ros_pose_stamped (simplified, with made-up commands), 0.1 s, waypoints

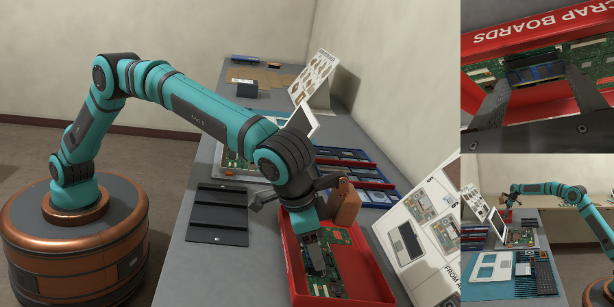R 933 529 28, 15 40 -90, -93 36 0, 67. Camera 1367 155 478, -84 33 -43, 32 94 9
pose: {position: {x: 0.9325, y: 0.5293, z: 0.0281}, orientation: {x: -0.553, y: 0.804, z: 0.125, w: 0.179}}
gripper: {position: 0.0668}

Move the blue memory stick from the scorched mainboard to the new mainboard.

pose: {position: {x: 0.9116, y: 0.5290, z: 0.0481}, orientation: {x: -0.554, y: 0.804, z: 0.125, w: 0.179}}
gripper: {position: 0.0631}
